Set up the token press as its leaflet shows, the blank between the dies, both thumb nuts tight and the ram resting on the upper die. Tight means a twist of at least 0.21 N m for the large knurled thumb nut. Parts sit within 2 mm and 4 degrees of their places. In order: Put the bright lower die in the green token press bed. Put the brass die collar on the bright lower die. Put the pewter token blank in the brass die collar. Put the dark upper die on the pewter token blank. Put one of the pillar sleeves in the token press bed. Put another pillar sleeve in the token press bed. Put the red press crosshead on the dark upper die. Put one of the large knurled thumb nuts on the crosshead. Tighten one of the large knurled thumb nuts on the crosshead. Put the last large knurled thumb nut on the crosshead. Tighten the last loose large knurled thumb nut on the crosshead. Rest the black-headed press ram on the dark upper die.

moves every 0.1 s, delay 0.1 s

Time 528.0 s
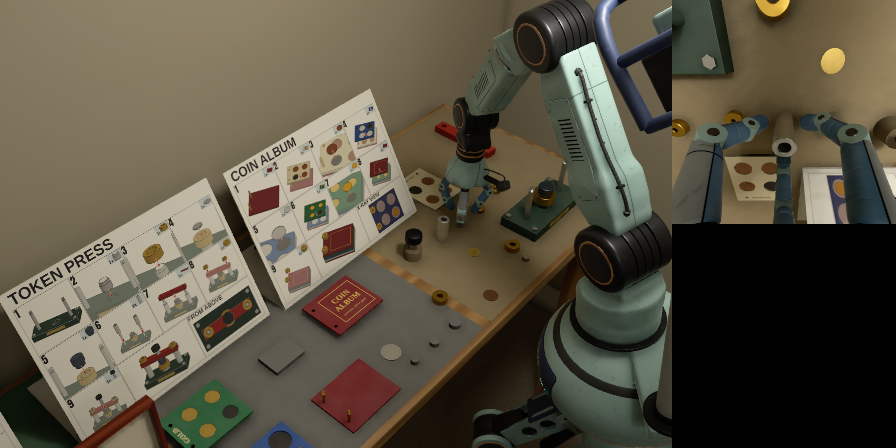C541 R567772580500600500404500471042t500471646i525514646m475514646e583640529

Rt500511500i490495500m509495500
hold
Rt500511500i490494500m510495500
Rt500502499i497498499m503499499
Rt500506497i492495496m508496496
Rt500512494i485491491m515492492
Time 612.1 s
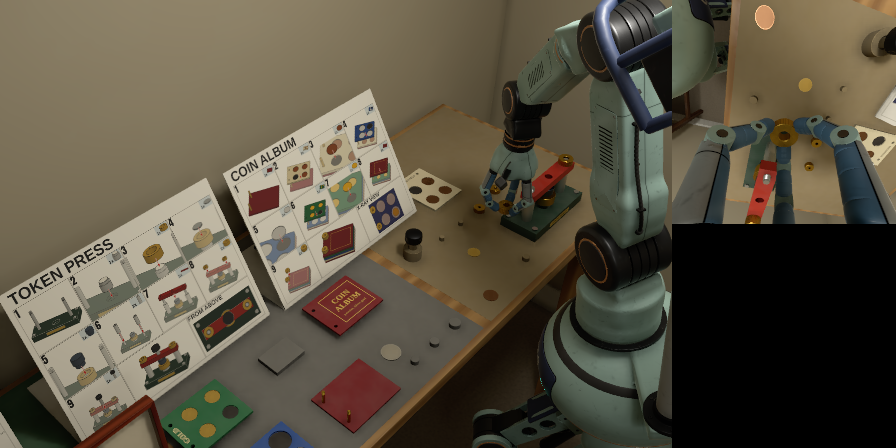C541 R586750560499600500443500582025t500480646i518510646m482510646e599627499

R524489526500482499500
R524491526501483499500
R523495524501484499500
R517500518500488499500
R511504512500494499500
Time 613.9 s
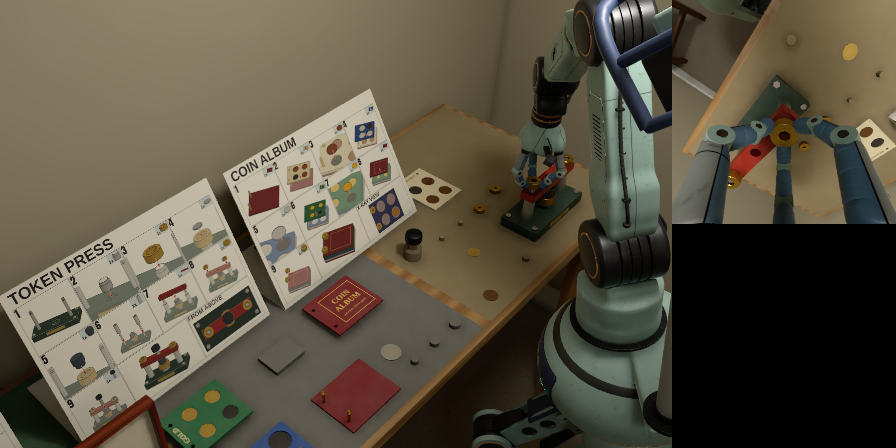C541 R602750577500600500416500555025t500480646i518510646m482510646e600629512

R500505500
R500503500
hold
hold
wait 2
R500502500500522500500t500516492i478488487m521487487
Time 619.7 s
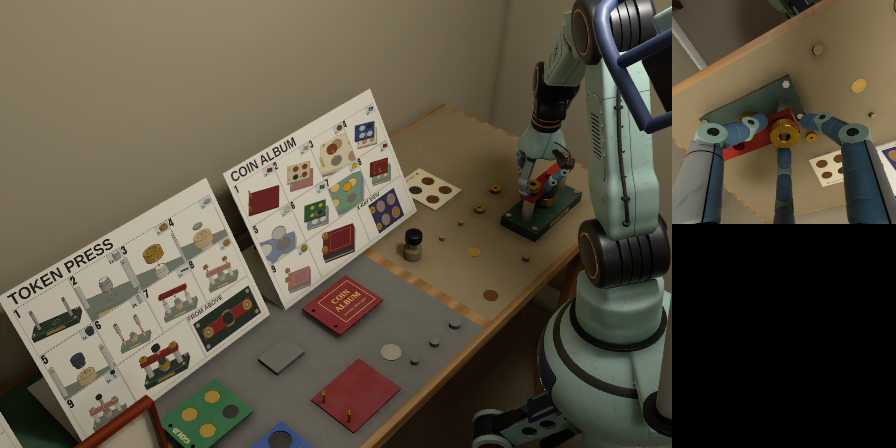C541 R603752577500600500400500504044t500470647i526515646m474515647e600630514

R500500500500446500500
R500500500500446500500
R500500500500445500500
R500500500500449500500
R500500500500468500500
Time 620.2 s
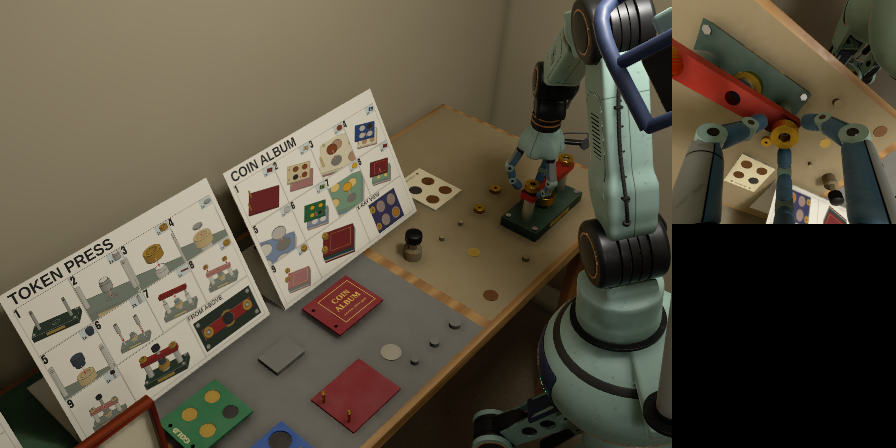C541 R602752577500600500446500416044t500470647i526515646m474515647e600630514

hold
hold
hold
R500500499500501500500t500506500i491495500m505497500
R500500499500503500500
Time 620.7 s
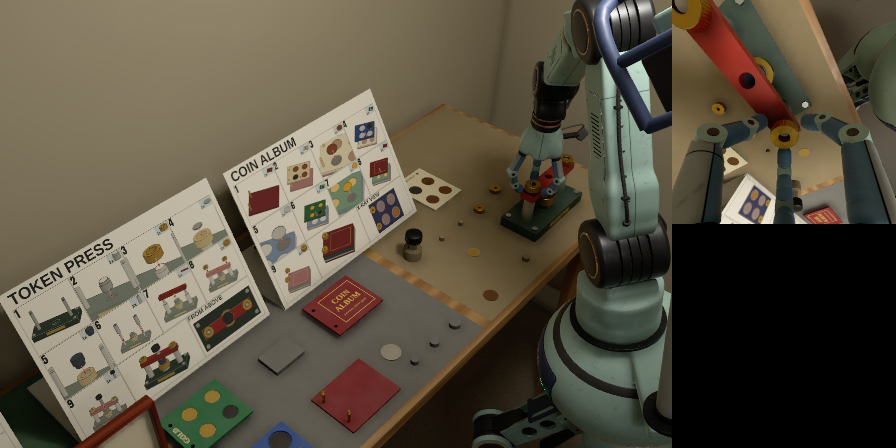C541 R602752577500600500471500404044t500470647i526515646m474515647e600630514

R500500500500504500500t500506500i496498500m505497500
R500500500500504500500t500506500i496498500m505497500
R500500500500503500500t500503499i496498499m504497499
R500500500500507500500t500510496i487492494m512493494
R500500500500525500500t500514493i482489490m518489490
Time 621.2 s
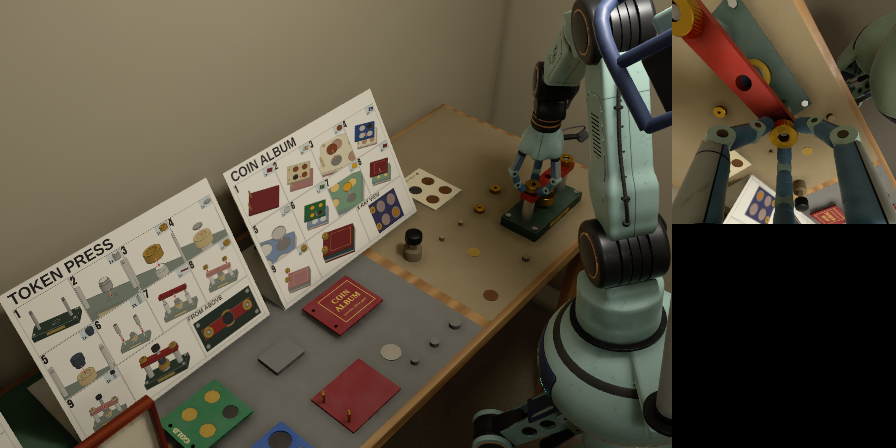C541 R602752577500600500465500406028t500478647i519511647m481512647e600630514

R500500500500544500500t500513494i483491491m516490491
R500500500500553500500t500513494i482491491m516489491
R500500500500554500500t500515493i479489489m518488489
R500500500500555500500i479489488m519487489
R500500500500555500500
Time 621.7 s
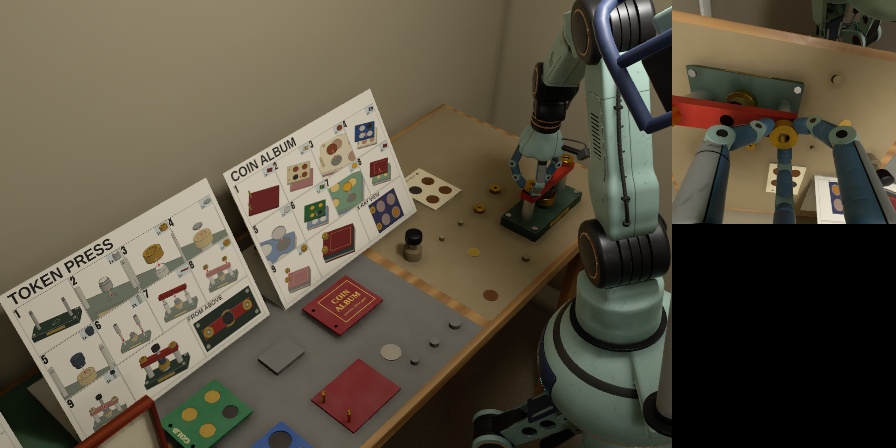C541 R602753577500600500406500466025t500479646i518510646m482511646e600630514

R500499500500555500500
R500499500500554500500
R500500500500555501500
R500500500500555501500
R501499500500554500500
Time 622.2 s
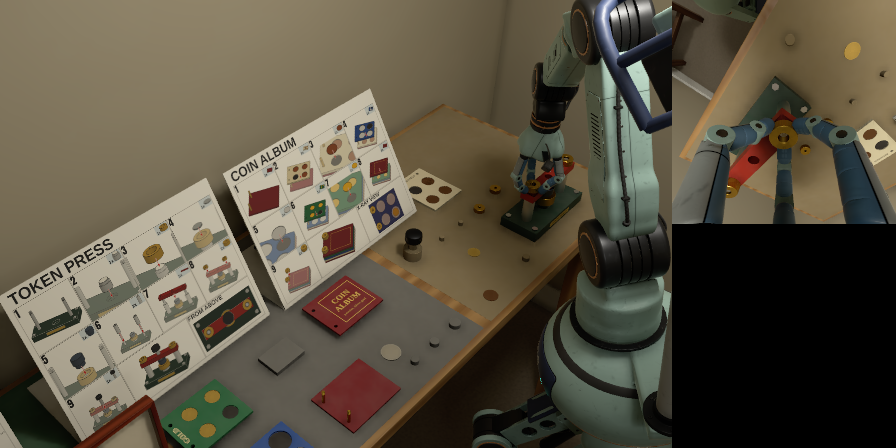C541 R602753577500600500423500564025t500479646i517510646m482511646e599630514

R501499500500554500500
R500500500500554500500
R501500500500555500500
R501499500500554501500
R500499500500555501500
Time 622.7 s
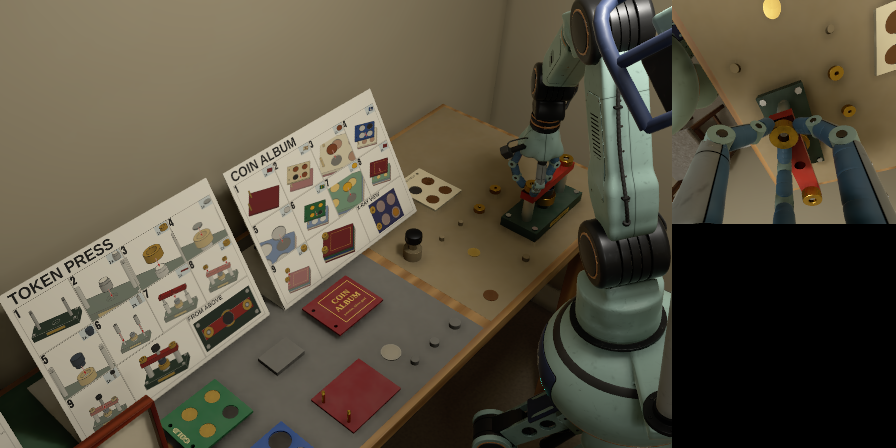C541 R602753577500600500516500599025t500479646i518509646m482511646e599630514

R500500499500555500500
R500500499500554500500
R500499499500554500500
R500499499500554500500i479490488m518487489
R500500499500554500500
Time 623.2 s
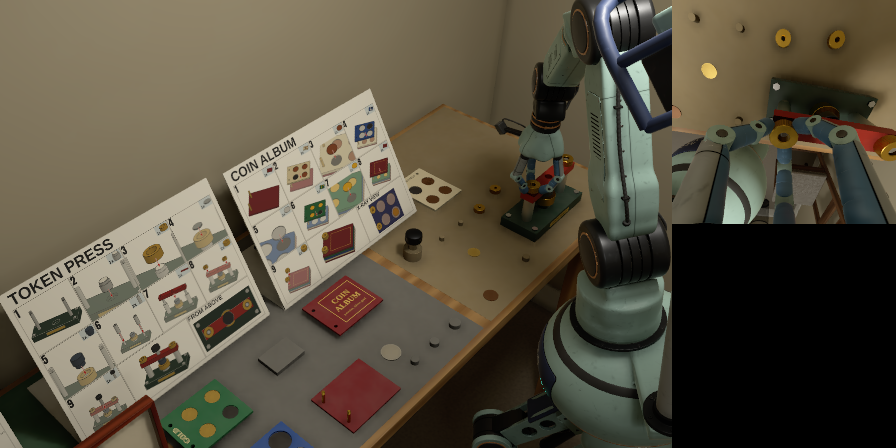C541 R602753577500600500593500537025t500479646i518509646m482511646e599630514

R500500499500554500500
R500499499500554500500
R500499499500555500500
R500500499500555500500
R500500500500554500500
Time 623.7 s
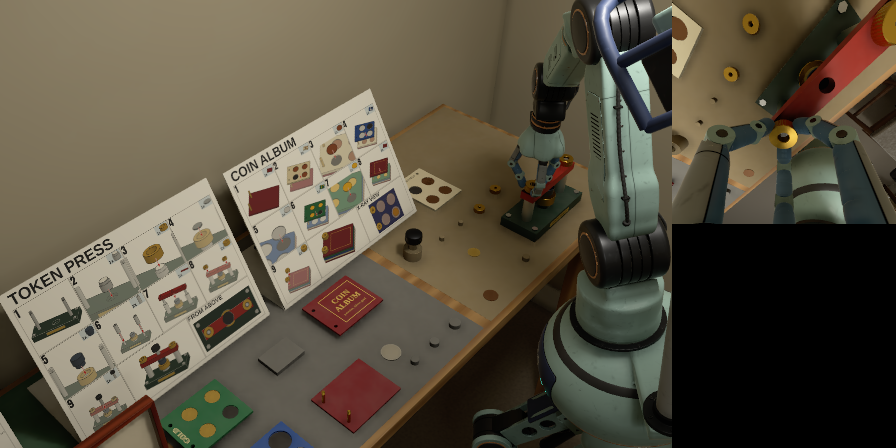C541 R603753577500600500579500439025t500479646i518510646m482511646e599630514

R500499500500555500500
R499499500500551500500
R499500500500531500500
R500499500500510500500
hold
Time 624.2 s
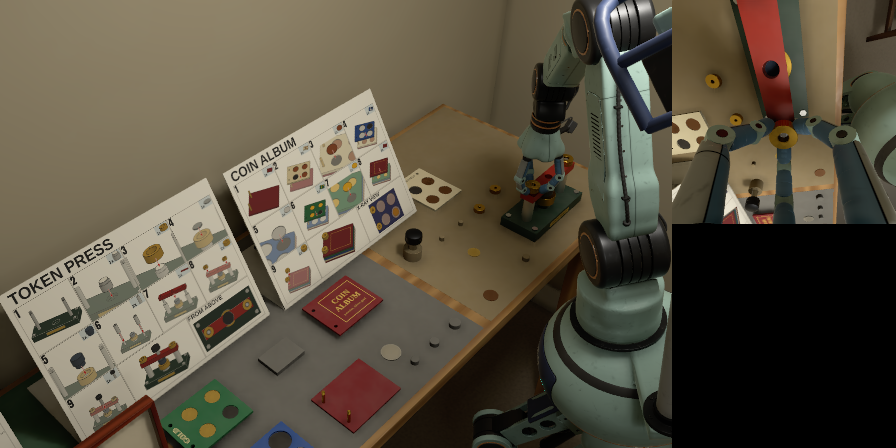C541 R603753577500600500512500401025t500479646i517510646m482510646e599630514

hold
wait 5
R499498500500499500500t500508497i489494495m509493496
R499498500500497500500t500499500i499500500m501500500
R499498500500496500500t500498500i502501500m498501500
R500498500500493500500t500496500i503502500m497502500
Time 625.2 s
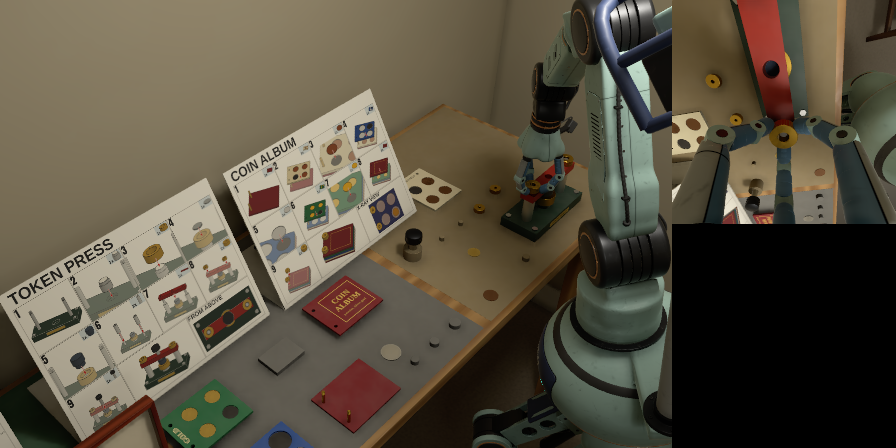C541 R602753577500600500513500401027t500478646i518510646m481511646e599630514

R500498500500475500500t500493500i507504500m494504500
R500499500500456500500t500493500i507504500m494504500
R500500500500447500500t500496500i505503500
R500501500500445500500m498501500
R500501500500445500500
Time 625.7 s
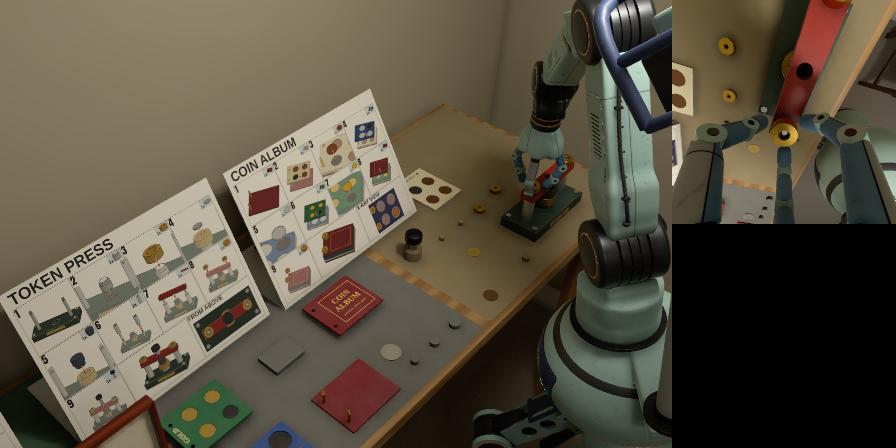C541 R602752577500600500566500424043t500470646i526515647m475515646e599630514

R500500500500445500500
R500500500500446500500
R500500500500445500500
R500500500500446500500
R500500500500446500500
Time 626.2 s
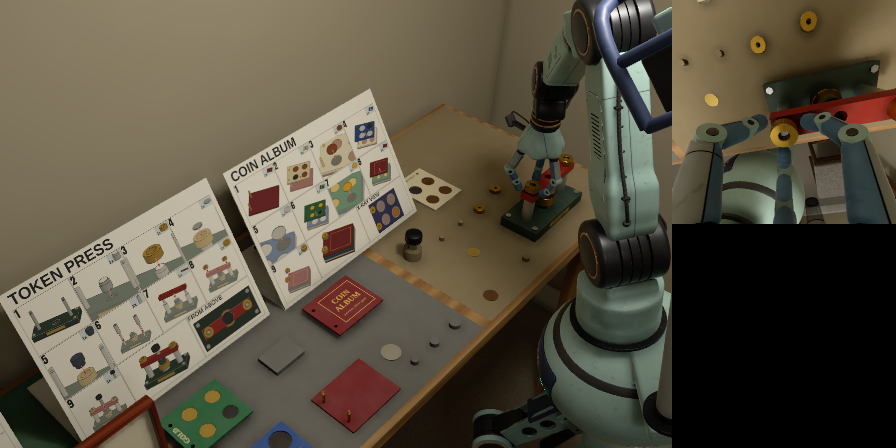C541 R602752577500600500598500519044t500470646i526515647m474515646e599630514

R500500500500446500500
R500500500500445500500
R500500500500445500500
R500500500500445500500
R500500500500446499500
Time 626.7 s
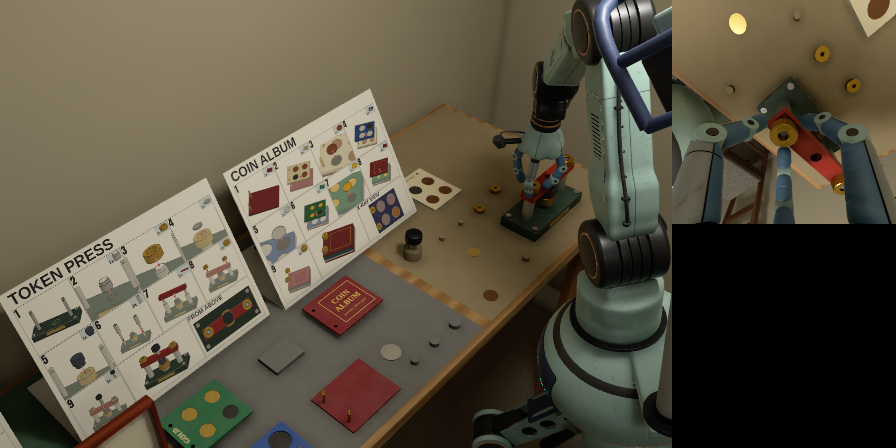C541 R602752577500600500533500594044t500470646i526515647m474515646e600630514

R500500500500445499500
R500500500500445500500
R500500500500446500500
R500500500500446500500
R500500500500446500500
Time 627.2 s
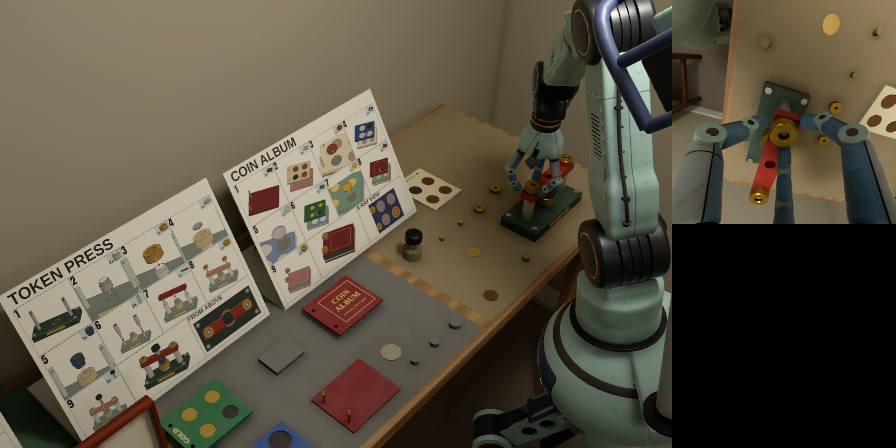C541 R602752577500600500435500576044t500470646i526515647m474515646e600630514

R500500500500445499500
R500500500500445499500
R500500500500446500500
R500500500500446500500
R500500500500445500500
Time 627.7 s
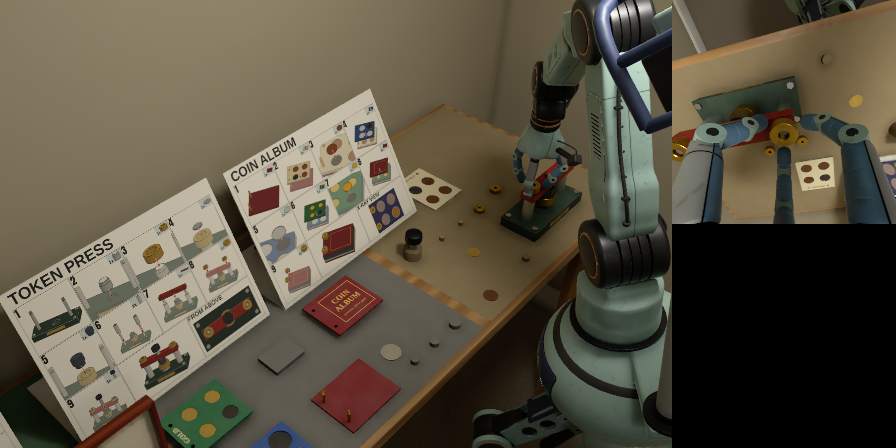C541 R602752577500600500401500483044t500470646i526515647m474515646e600630514

R500500500500446500500
R500500500500446500500
R500500500501449500500
R500500500501468500500
R500500499500489499500
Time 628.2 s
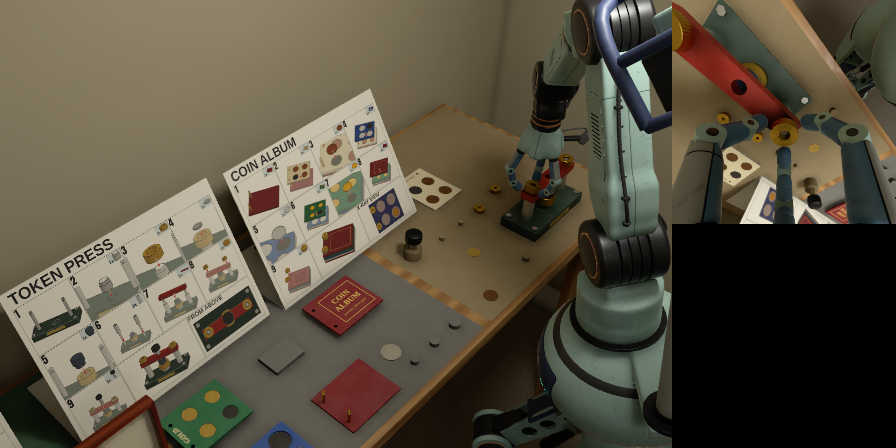C541 R602752577500600500463500407044t500470646i526515647m474515646e600630514

hold
R500500500
hold
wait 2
R500501500
hold
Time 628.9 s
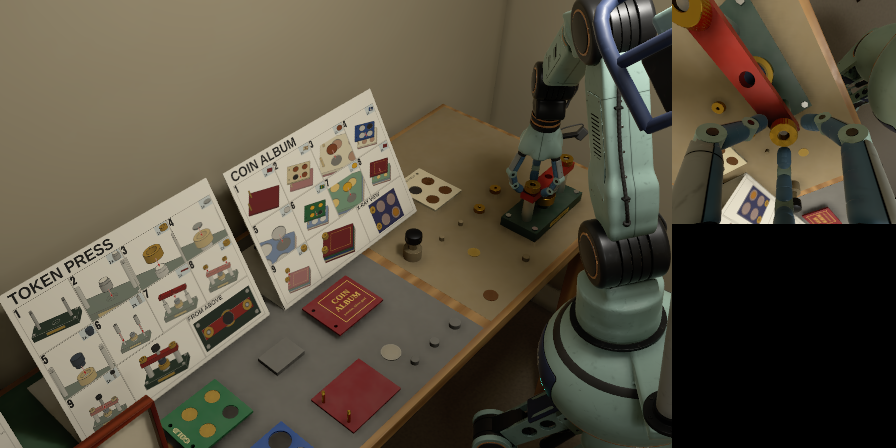C541 R602752577500600500472500404044t500470646i526515647m474515646e599630514

hold
hold
R500500500500501500500t500510500i491495500m508495500
R501500500500503500500t500505499i493496498m506496498
R501500500500504500500t500503500i497498500m503498500
R500500500500503500500t500504500i496498500m504498500
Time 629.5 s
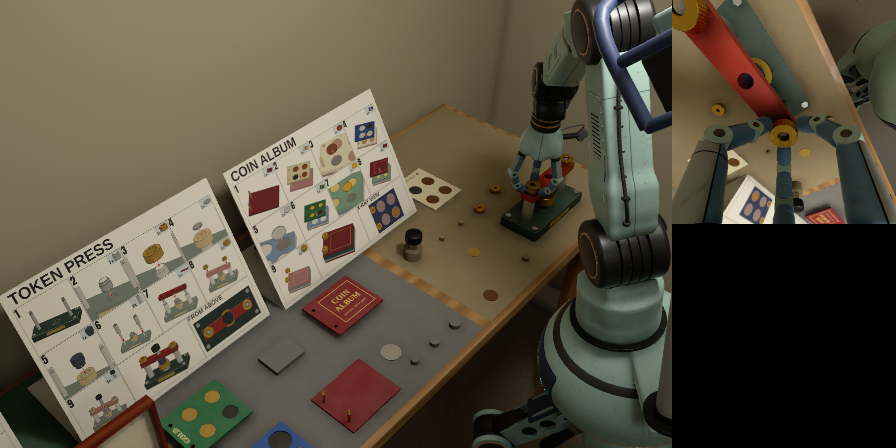C541 R603752577500600500469500405031t500476646i520512646m480512646e599630514

R500500500500503500500t500508498i491495497m509495497
R500500500500507500500t500515494i482489491m518489491
R500500500500525501500t500516492i480488488m521488488
R500500500500544501500t500513494i484491491m516490491
R500500500500552500500i483492491m516489491
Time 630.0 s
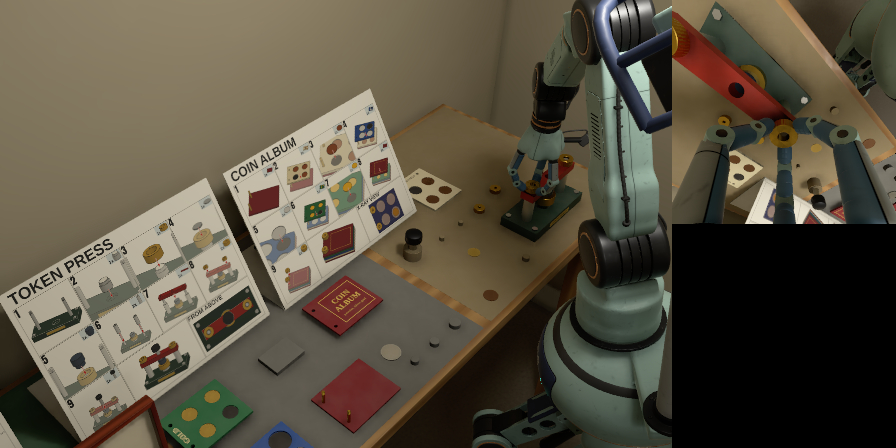C541 R602753577500600500443500418025t500479646i518509646m482511646e600630514

R500499500500554500500t500515493i481490489m518487489
R500499500500554500500t500517492i478489487m521486487
R500500500500554500500t500518491i477488486m522486486
R500500500500554500500
R500499500500554501500
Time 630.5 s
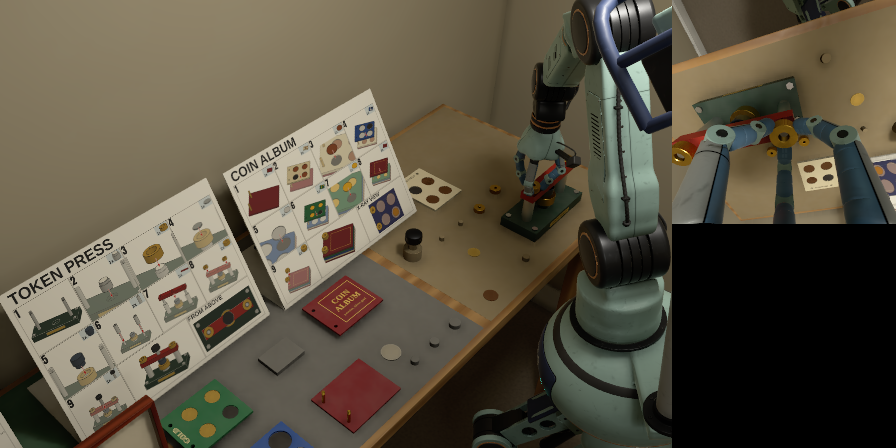C541 R602753577500600500400500506025t500480646i518510645m482511646e599630514

R500499500500555501500
R501500500500554500500
R500499500500553500500
R500499500500555501500m521484486
R501500500500555501500
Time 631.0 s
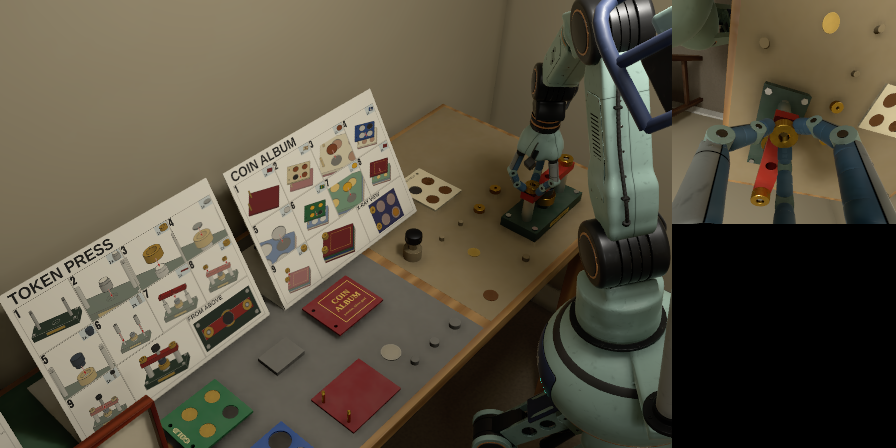C541 R602753577500600500454500589025t500480645i518510645m482511646e599630514

R501499500500554500500
R501499500500554500500
R501499500500554500500
R501499500500554500500
R500500500500554500500
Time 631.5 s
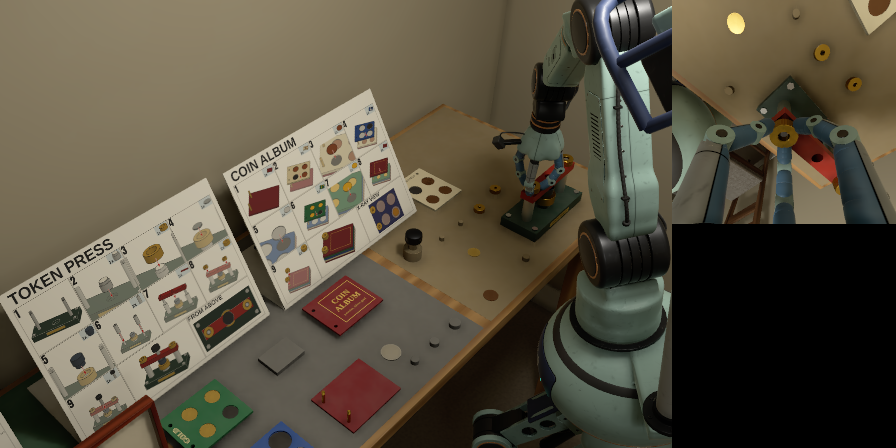C541 R602753577500600500553500585025t500480645i518510645m483511645e599630514

R501499500500554501500
R501499500500555501500
R500500500500555500500i477489486
R500499499500554500500
R500499499500554500500
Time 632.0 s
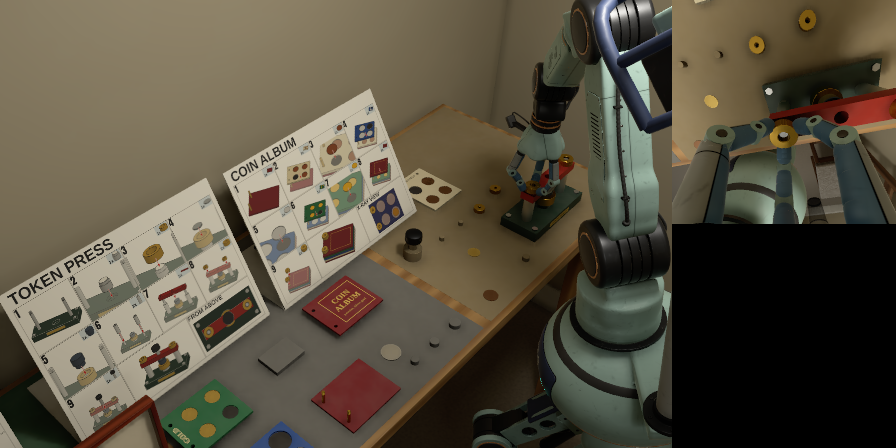C541 R602753577500600500600500497025t500480645i517510645m482511645e600630514

R500500500500553500500
R500499500500553500500
R500499500500555500500
R500499500500554500500
R500499500500550500500
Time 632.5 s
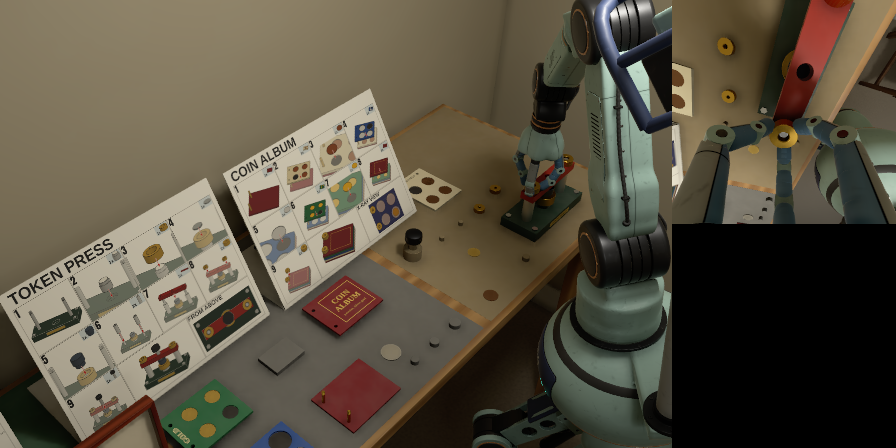C541 R602753577500600500549500413025t500480645i517510645m482511646e600630514

R500499500500531500500
R500499500500511500500
R500499500500502500500t500515493i480491489m518486489
Rt500512495i485493493m514488492
Rt500509496i488495494m511491494
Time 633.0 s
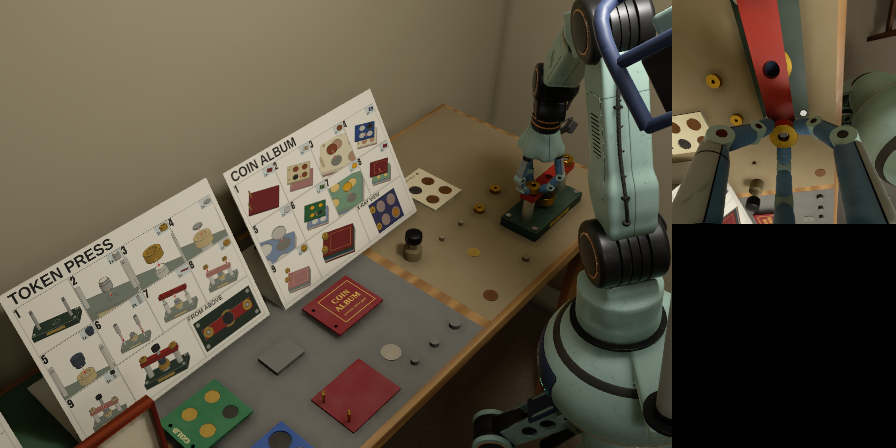C541 R603753577500600500512500401025t500479646i517510645m482510646e600630514

R500499500500498500500t500503498i496498498m504497498
R500499500500497500500t500499500i501500500m500501500
R500498500500497500500t500497500i503501500m498502500
R500498500500493500500t500496500i504502500m497503500
R500499500500474500500t500493500i507504500m494504500
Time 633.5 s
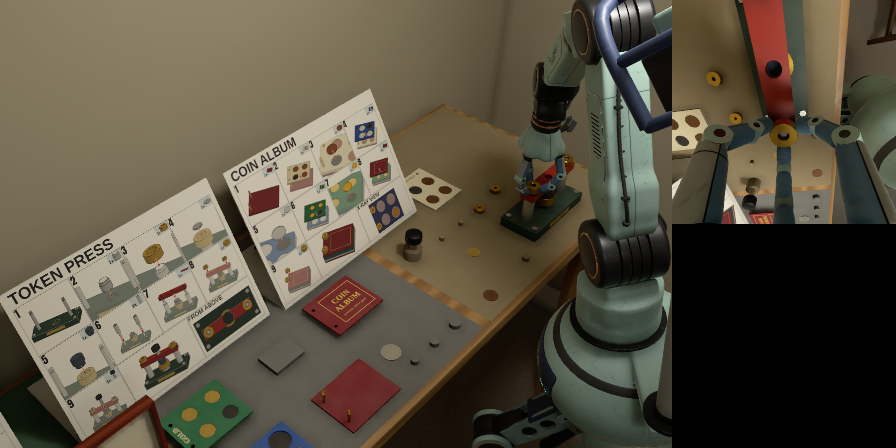C541 R603752577500600500517500402030t500477646i520511646m480512646e600630514

R500500500500456500500m495503500
R500501500500448499500t500496501i504502501
R500501500500446499500
R500500500500445500500
R500500500500445500500
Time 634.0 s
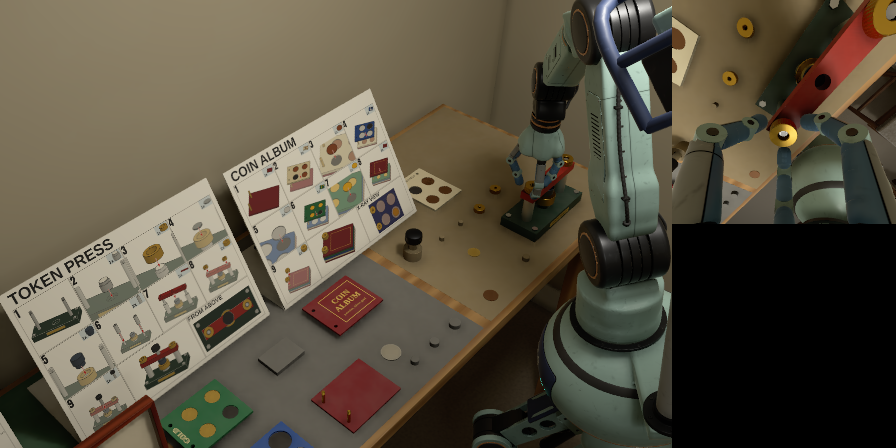C541 R603753577501600500586499450044t500470647i526515647m474515646e599630514

R500500500500446500500
R500500500500446500500
R500500500500446500500
R500500500500446500500
R500500500500446500500
